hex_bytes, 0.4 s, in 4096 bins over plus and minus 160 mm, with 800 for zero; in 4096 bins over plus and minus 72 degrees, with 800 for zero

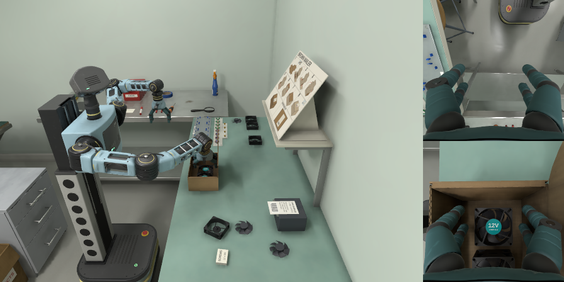R -54 852 1270, 1 88 47, 100 0 -3, 95, tips 19 -56 131, 19 55 131, -19 56 131, -19 -55 131. L -340 753 1622, 0 100 0, -100 0 2, 95, tips 19 56 131, 19 -55 131, -19 -56 131, -19 55 131. Base. Camera 1698, -1 49 87, 100 3 0

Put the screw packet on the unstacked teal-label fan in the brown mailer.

8487AA4777C67E898425580080080080080080080080080080080080080080080080080080026D800800800800800800800800800800800800800800800
